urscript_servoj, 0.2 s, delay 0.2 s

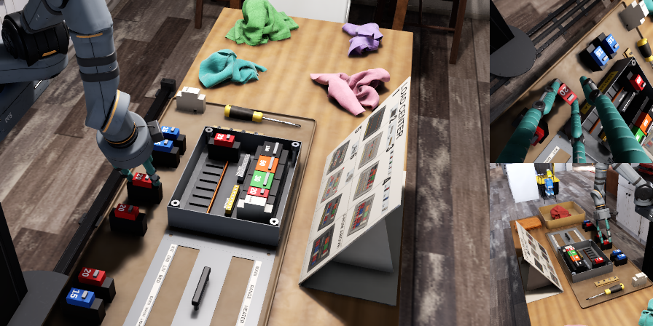R joints -25 63 39 134 33 38 -89, 416 38 918, -1 47 -89, -1 89 47, 51. Torso joints 827. Base. Camera 836 -934 1837, -15 75 -65, 97 22 3
servoj([-0.4367, 1.0947, 0.6777, 2.3352, 0.5684, 0.6640, -1.5519])
rq_move(153)
set_torso([0.827])
set_base([0.000, 0.000, 0.0000])

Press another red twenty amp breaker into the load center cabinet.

servoj([-0.3845, 0.9788, 0.4757, 2.3496, 0.4112, 0.8256, -1.3796])
rq_move(231)
